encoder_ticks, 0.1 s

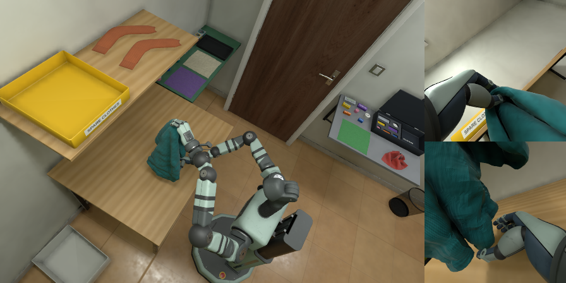R joints 95 35 63 99 -10 15 -6, 591 27 106, 8 95 -31, 100 -8 -1, 64, tips 13 3 105, 18 79 106, 3 79 105, -10 80 102. L joints 145 26 79 85 38 28 -44, 597 38 573, 88 -23 -42, -41 11 -91, 0, tips 12 -31 105, 18 -42 106, 2 -41 106, -11 -38 102. Torso joints 623. Base. Camera 252 547 1429, 17 -53 -83, -80 -57 20
3126,2449,2761,3170,1937,2219,1977,64,13,3,105,18,79,106,3,79,105,-10,80,102,3703,2340,2951,3015,2484,2370,1544,0,12,-31,105,18,-42,106,2,-41,106,-11,-38,102,623,0,0,2048

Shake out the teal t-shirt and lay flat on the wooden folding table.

3115,2412,2764,3153,1934,2240,1982,65,13,0,105,18,78,106,3,80,105,-10,79,102,3703,2340,2951,3015,2484,2370,1544,0,18,-67,85,15,-20,93,5,-30,100,-11,-38,102,623,0,0,2048
